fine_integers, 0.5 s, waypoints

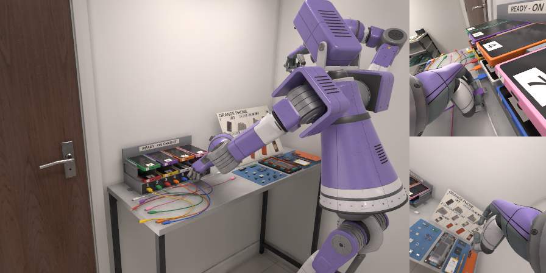R 400 -274 1331, 0 0 -100, 100 0 0, 11, tips 17 28 106, 17 66 108, 6 43 74, -10 40 66. L 531 220 867, 34 -2 -94, 0 -100 2, 5, tips 19 -32 107, 18 -59 108, 6 -45 64, -10 -43 56. Base. Camera -479 1000 1428, 74 -61 -27, -63 -77 1
40012,-27382,133122,22190,22228,-2,1149,1738,2821,10647,1735,6622,10754,618,4318,7414,-1001,4032,6585,53092,22045,86729,30749,61,5467,480,1900,-3228,10675,1834,-5900,10795,598,-4516,6356,-998,-4265,5647,0,0,0

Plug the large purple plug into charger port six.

39983,-27361,133138,22190,22231,2,1164,1701,2824,10585,1724,6632,10757,614,4321,7427,-1001,4031,6644,53136,22058,86468,30719,185,5481,0,1899,-3530,10473,1896,-5390,10499,601,-4490,6314,-999,-4238,5675,13,4,-2
